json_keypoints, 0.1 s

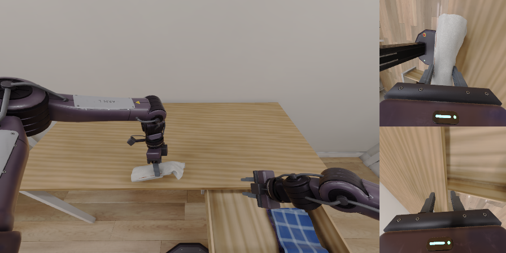R 357 -217 930, 40 34 -85, -91 0 -42, 38. L 436 131 924, -34 -1 -94, 94 2 -34, 45. Base. Head 0 45. Camera 137 -2 1482, 70 0 -71, 0 -100 0
{"right": {"points": [309.4, -257.7, 1032.2, 383.8, -217.0, 942.4, 330.8, -216.8, 917.6]}, "left": {"points": [477.2, 132.2, 1037.1, 466.8, 132.3, 913.2, 405.4, 130.7, 935.6]}, "base": [0.0, 0.0, 0.000], "head": [-0.002, 0.786]}

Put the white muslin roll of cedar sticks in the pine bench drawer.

{"right": {"points": [309.3, -257.2, 1032.4, 383.7, -216.5, 942.6, 330.7, -216.4, 917.8]}, "left": {"points": [477.1, 132.6, 1037.3, 465.6, 132.7, 913.8, 406.4, 131.2, 935.4]}, "base": [-0.7, -8.0, 0.000], "head": [-0.001, 0.786]}
